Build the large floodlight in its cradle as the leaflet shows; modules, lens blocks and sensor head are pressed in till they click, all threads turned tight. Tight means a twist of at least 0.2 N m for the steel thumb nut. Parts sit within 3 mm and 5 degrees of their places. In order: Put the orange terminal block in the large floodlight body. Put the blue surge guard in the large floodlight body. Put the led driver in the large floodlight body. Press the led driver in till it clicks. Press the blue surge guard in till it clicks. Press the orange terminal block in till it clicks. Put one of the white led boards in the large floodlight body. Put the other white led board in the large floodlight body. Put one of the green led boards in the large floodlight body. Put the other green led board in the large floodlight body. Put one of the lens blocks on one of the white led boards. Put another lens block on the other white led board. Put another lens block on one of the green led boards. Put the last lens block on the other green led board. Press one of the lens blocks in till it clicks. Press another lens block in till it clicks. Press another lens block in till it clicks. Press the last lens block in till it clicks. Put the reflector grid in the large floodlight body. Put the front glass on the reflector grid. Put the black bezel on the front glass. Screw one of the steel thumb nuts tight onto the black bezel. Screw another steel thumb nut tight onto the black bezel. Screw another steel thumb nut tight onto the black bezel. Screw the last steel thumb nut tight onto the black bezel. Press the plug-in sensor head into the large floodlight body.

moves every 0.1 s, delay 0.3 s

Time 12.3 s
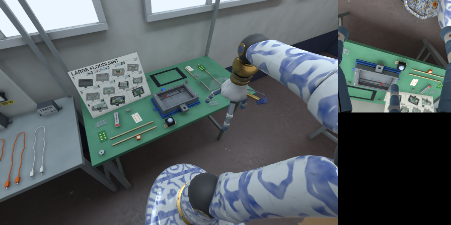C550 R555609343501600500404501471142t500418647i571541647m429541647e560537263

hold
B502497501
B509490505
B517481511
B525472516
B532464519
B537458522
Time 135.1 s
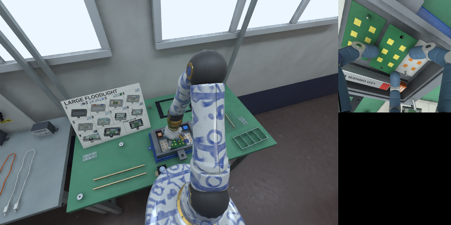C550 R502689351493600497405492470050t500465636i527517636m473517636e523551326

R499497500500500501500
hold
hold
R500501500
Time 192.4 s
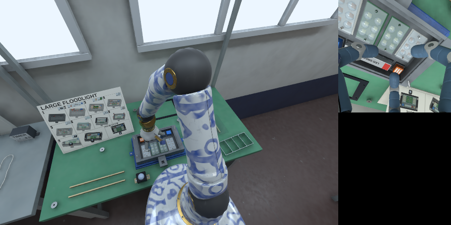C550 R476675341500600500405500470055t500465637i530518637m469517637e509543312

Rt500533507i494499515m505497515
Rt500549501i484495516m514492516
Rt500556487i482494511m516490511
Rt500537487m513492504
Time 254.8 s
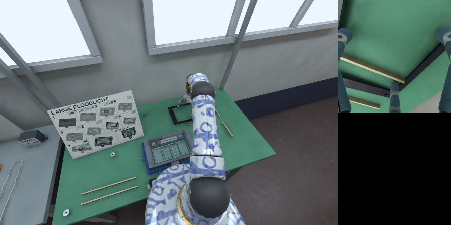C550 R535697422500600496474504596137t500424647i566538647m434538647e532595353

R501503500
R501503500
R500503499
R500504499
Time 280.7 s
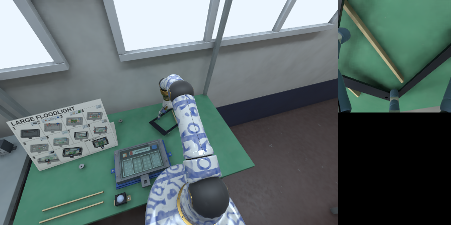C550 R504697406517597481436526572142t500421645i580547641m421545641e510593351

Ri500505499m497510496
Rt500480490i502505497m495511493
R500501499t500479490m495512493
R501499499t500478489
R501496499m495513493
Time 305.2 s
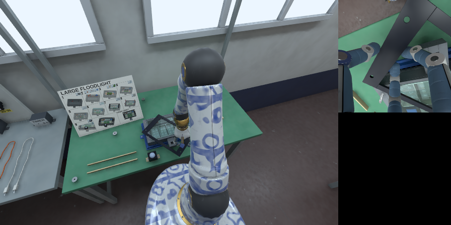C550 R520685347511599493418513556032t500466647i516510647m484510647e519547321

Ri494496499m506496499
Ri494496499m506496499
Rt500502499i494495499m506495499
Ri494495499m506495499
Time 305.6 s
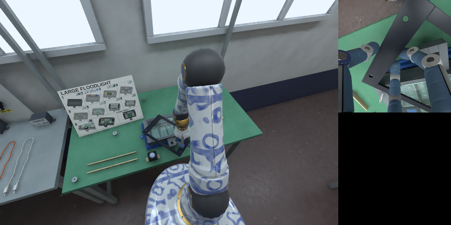C550 R520685347511599493418513556027t500464647i512508648m488508648e519547321

Rt500506498i494495496m506495496
Rt500515496i485490489m515490489
Rt500524492i477485480m523485480
R500499500501499501500t500526491i475484479m525484479
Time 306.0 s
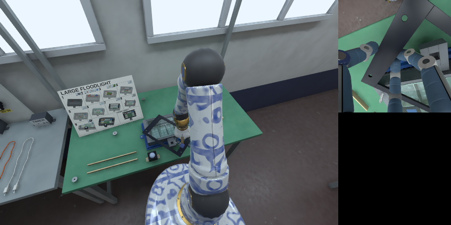C550 R520685347511599493418513556022t500463647i508506648m492506648e519547321

R500497500
R500496499501500502500i475490483m524490483
R500495500t500511496
R501495500501500502500
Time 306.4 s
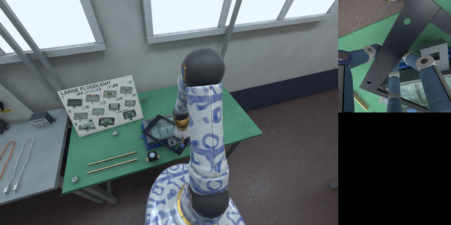C550 R520685347510599493418512556006t500477643i505498644m495499644e519547321

R500495499501500502500i475490481m525490482
hold
hold
R500499501
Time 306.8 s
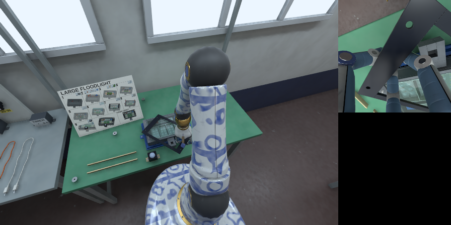C550 R520683348508600495417509556005t500479642i505498645m495498644e521546319

hold
hold
R500500499501500501500
R500499499t500509497i473492482m526492482
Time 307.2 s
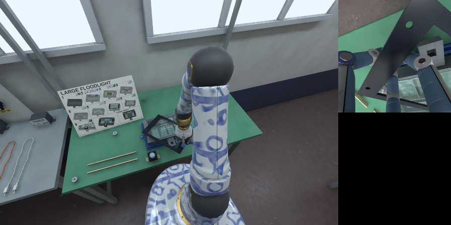C550 R519682347507600495417508556005t500479642i505498645m495498645e522545318

R500498500501500502500
R500499501502500503500i473492481m527492481
R501499500503500504500t500509496i472492480m528492480
R500498500503500504500t500510496
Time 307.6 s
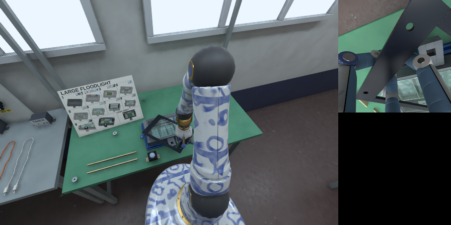C550 R519682347506600496417507556004t500484641i505495644m495495644e522545318

R500498500502500503500
R500499500501500502500i471491479m528491479
R500499500501500502500t500510495i470491479m529491479
hold
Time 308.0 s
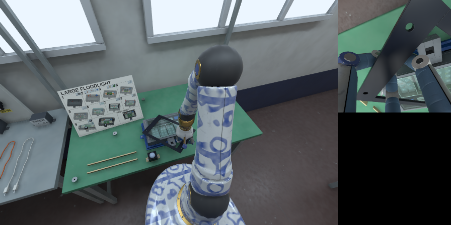C550 R519682348501600500417501556004t500484642i505495645m495495645e526544317

R500499500500500500500i470491478
R500500500t500511495m530490478
hold
Ri469491477
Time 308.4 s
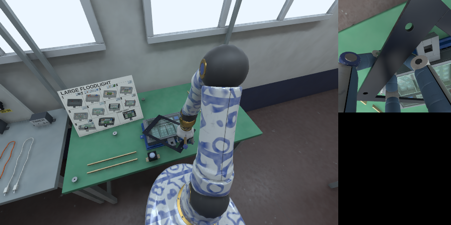C550 R519681348498600501417497556004t500484642i505495646m495495646e528544316

R503499501500499500500
R507499503500497500500t500512494
R510500505500495500500
R512500507500494500500
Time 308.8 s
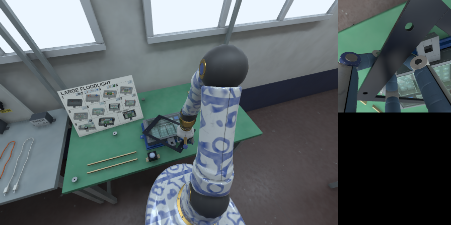C550 R519681348498600501417498556004t500484643i505495646m495495646e528544316

R514499509500493500500
R516499510500492499500
R518500511500491499500
R518500513500490500500
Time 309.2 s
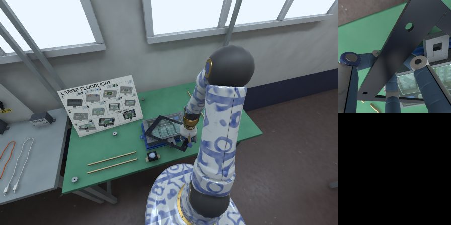C550 R524681350498600501413498549004t500485643i505495646m495495646e532544317

R518500515500490500500
R519500516500490500500
R518499517500489500500
R518499517500489499500
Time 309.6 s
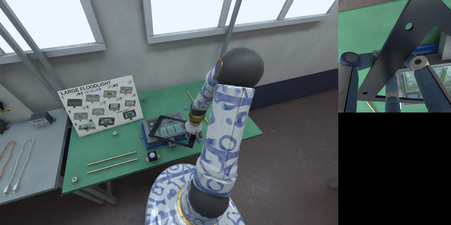C550 R531681356498600501407498536004t500485643i505495646m495495646e538546319

R517500518500489499500
R516500519500489500500
R515499519501490500500
R513499518501490500500
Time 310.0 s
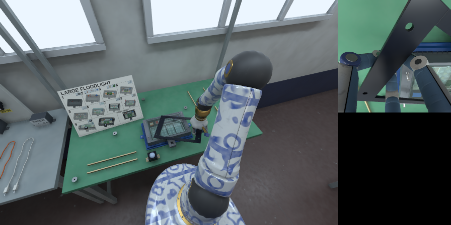C550 R539681364498600500402498521004t500485643i505495646m495495646e545549321

R511500518500491499500
R510500517500492499500
R508499515500493500500
R507499512500493500500
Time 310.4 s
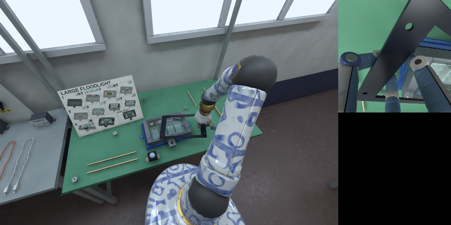C550 R545681372498600500400498505004t500485643i505495646m495495646e550553323

R505500510501494500500
R504500508500496500500
hold
hold
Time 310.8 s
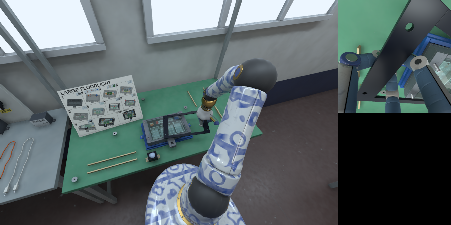C550 R548681378498600500400498494004t500485643i505495646m495495646e554556326

hold
R497498503501499500500
R495497506500497500500
R492497508500495500500
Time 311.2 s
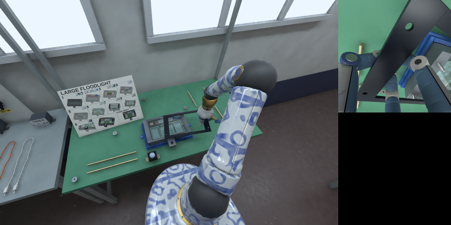C550 R549681380498600500400498492004t500485643i505495646m495495646e555557327

R489498509500495500500
R486499511500494500500
R484500512500493499500
R483500512500492499500
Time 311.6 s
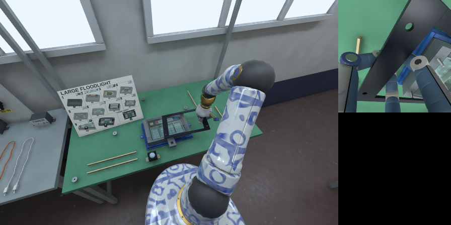C550 R547680382497600500401497487004t500485643i505495646m495495646e554558327

R482500512500492500500
R481501508500494500500
R480502503501495500500
R480501499
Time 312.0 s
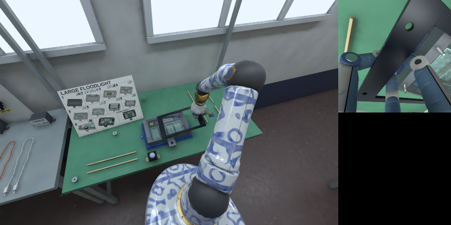C550 R540680388498600499403498476004t500485643i505495646m495495646e551560331

R480501496
R482500495
R484500495
R488500496
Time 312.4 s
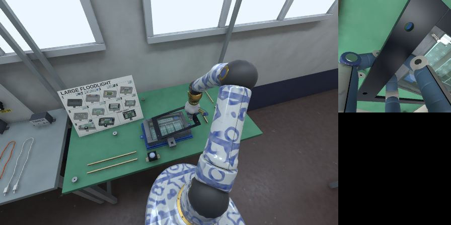C550 R531681389498600500405498470004t500485643i505495646m495495646e547561333

R491500497
R495499498
hold
hold
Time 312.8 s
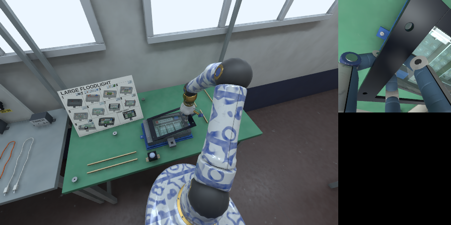C550 R525682387498600500405498470004t500485643i505495646m495495646e544560333

hold
R499500500
R498500499
R497499499
R496499498
hold
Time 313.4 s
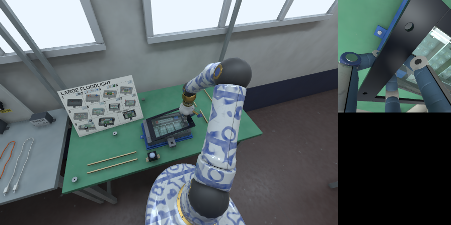C550 R524682386498600500405498470004t500485643i505495646m495495646e543560333

R498500499
hold
hold
hold
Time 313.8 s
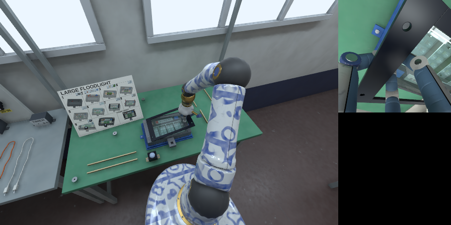C550 R523681386498600500405498470004t500485643i505495646m495495646e542560333

hold
Ri470490477m530490477
Rt500510495i472492479m527491479
Rt500503498i480496487m519495487
Rt500497501i489500494m511500494
Rt500493502i494503497m506503497
Rt500495502m506503497
Rt500499500i491500495m509500495
Rt500510496i481493487m518493487
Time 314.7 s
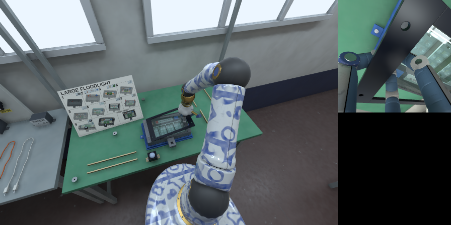C550 R522682386498600500405498470006t500482644i506495646m495495646e542560333

Rt500518492i473488478m526488478
Ri474489478m526489478
Rt500509496i479493484m521493484
Rt500502499i487497491m513497491
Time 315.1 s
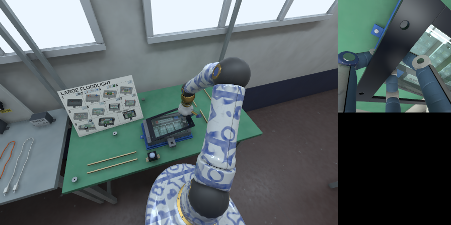C550 R522682386498600500405498470005t500482643i505495645m495495645e542560333

Rt500495502i495502498m504502498
Rt500494502i498503499m502503499
hold
Rt500503499i491498495m509498495
Rt500512494i482492486m518492486
Rt500518491i476488479m524488479
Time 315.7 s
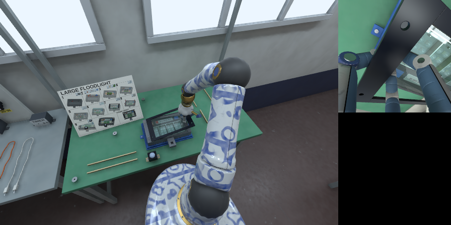C550 R522682386498600500405498470007t500480645i506496645m494496645e542560333

Rt500514493i478491481m522490481
Rt500506498i485496490m515496490
Rt500499501i493500497m507500497
Rt500494502i499504501m501504501
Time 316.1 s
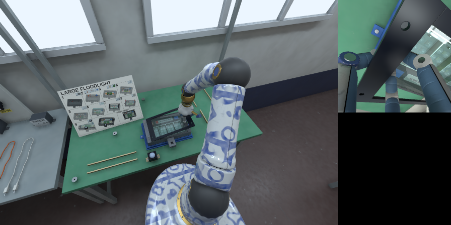C550 R522682386498600500405498470006t500483643i505494643m495494643e542560333

Rt500495502
Rt500498501i497502500m503502500
Rt500508497i487495492m513495492
Rt500517492i478489482m522489482
Rt500517492i477489480m523489480
Rt500512494i478491482m521491482
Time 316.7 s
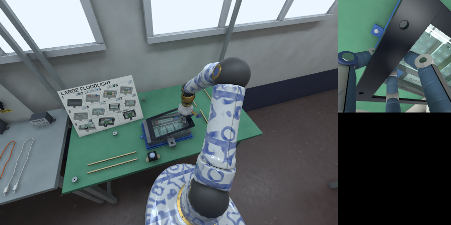C550 R522682386498600500405498470008t500478645i507497645m494498645e542560333

Rt500505498i485496491m514496491
Rt500499500i493500497m507500497
Rt500494502i498504501m501504501
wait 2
Rt500507497i488495492m512495492
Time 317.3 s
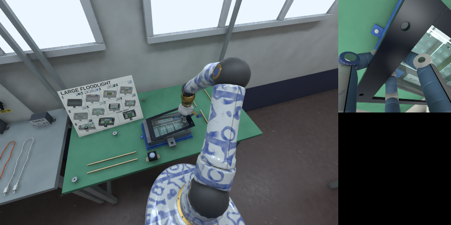C550 R522682386498600500405498470007t500482644i506494643m494495643e542560333

Rt500516493i479490483m521489483
Rt500518492i477489480m523488481
Rt500513493m522491482
Rt500506497i485495490m515496490
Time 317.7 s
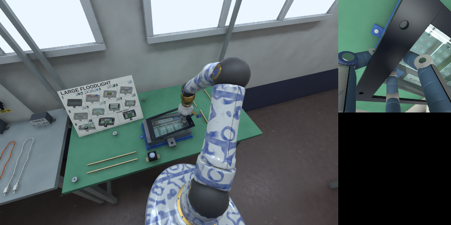C550 R522682386498600500405498470006t500481644i505495644m494496643e542560333

Rt500499500i492500497m508500497
Rt500494503i499504502m501504502
hold
Rm502502500
Rt500507497i487495492m512495492
Rt500516492i479489482m521489482
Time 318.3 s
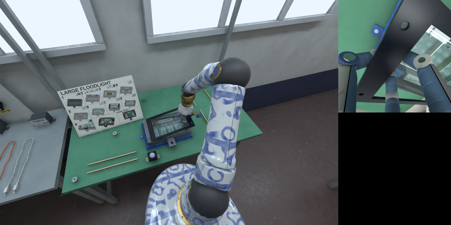C550 R522682386498600500405498470008t500480645i506496645m494496644e542560333

Rt500518491i477488479m523488480
Rt500513493i478491481m522491482
Rt500506497i485496490m515496490
Rt500499500i492500497m508500497
